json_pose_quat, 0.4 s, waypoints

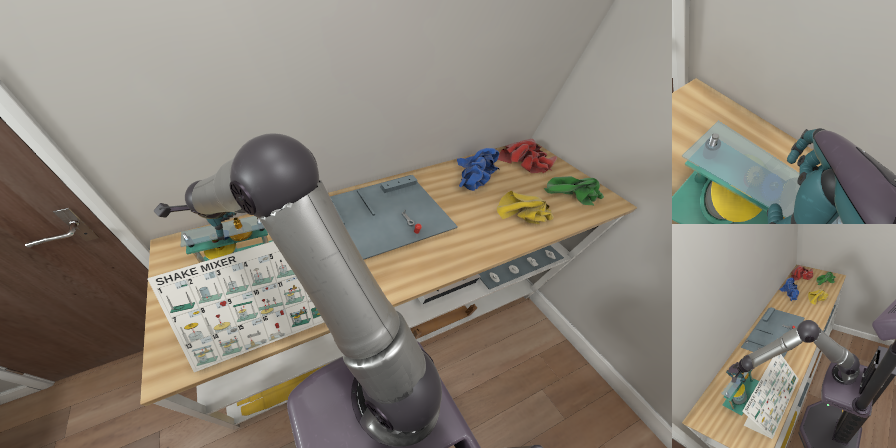R 628 246 211, -4 6 -100, 100 -8 -5, 34, tips 16 12 112, 16 78 109, 6 45 63, -10 43 56, -22 42 51. Base. Camera 15 126 833, 61 -25 -75, -37 -93 0
{"arm": {"position": [0.628, 0.246, 0.211], "rotation": [0.036, -0.735, -0.677, -0.003], "gripper": 0.034, "thumb": [0.016, 0.012, 0.112], "index": [0.016, 0.078, 0.109], "middle": [0.006, 0.045, 0.063], "ring": [-0.010, 0.043, 0.056], "little": [-0.022, 0.042, 0.051]}, "base": [0.000, 0.000, 0.000]}

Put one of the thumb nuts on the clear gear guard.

{"arm": {"position": [0.628, 0.246, 0.239], "rotation": [0.043, -0.735, -0.677, 0.000], "gripper": 0.040, "thumb": [0.016, 0.009, 0.116], "index": [0.015, 0.084, 0.117], "middle": [0.006, 0.044, 0.070], "ring": [-0.010, 0.041, 0.062], "little": [-0.022, 0.040, 0.056]}}
